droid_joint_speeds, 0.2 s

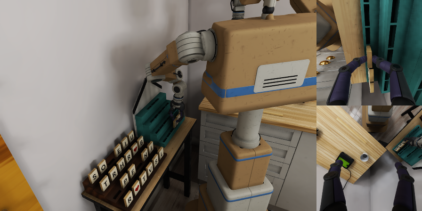R joints 126 3 -106 80 -84 38 74, 397 -102 1304, 0 0 -100, 0 100 0, 126, tips 0 -74 146, 0 74 147. L joints 54 26 -89 73 -65 -33 3, 366 258 878, 7 10 -99, 61 78 12, 7, tips 0 13 145, 0 -11 146. Torso joints 716. Base. Camera -705 515 1646, 85 -12 -51, -18 -98 -6

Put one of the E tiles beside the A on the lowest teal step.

[0.00, 0.00, 0.00, 0.00, 0.00, 0.00, 0.00, 0.00, 0.000, 0.000, 0.000, 0.000, 0.000, 0.000, 0.00, 0.00, 0.00, 0.01, -0.01, 0.00, 0.01, 1.00, 0.000, 0.039, 0.014, 0.000, -0.055, 0.023, 0.000, 0.000, 0.000, 0.00]
